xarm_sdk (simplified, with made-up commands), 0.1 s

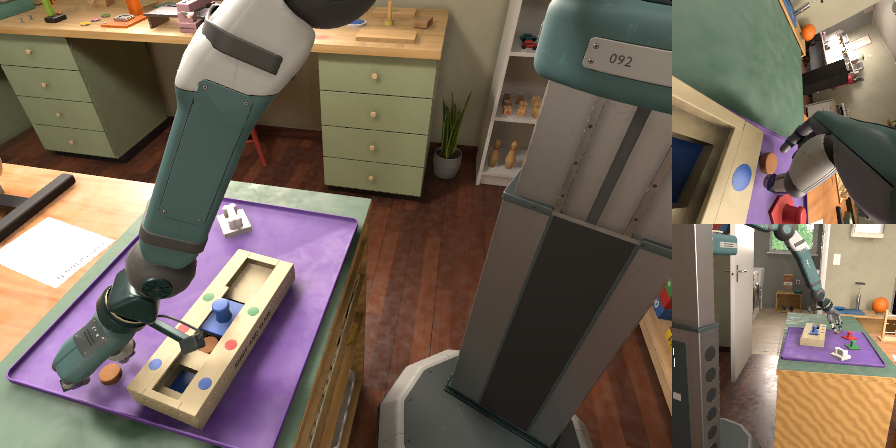R 543 -470 29, -10 -42 -90, 97 -23 0, 23, tips 15 20 124, 15 74 125, 6 43 74. Base. Camera 597 4 568, -60 -48 -64, -61 80 -2
arm.set_servo_cartesian([543.5, -469.9, 29.1, 180.0, 25.8, 76.6])
arm.set_gripper_position(208)
arm.move_thumb(14.9, 19.8, 124.4)
arm.move_index(14.7, 73.7, 124.9)
arm.move_middle(5.9, 42.9, 73.9)
base.move(0.0, 0.0, 0.0)

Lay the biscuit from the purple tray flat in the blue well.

arm.set_servo_cartesian([542.0, -468.5, 20.3, 179.9, 25.7, 76.6])
arm.set_gripper_position(210)
arm.move_thumb(15.1, 20.2, 124.3)
arm.move_index(14.7, 74.0, 124.8)
arm.move_middle(5.7, 43.3, 73.7)
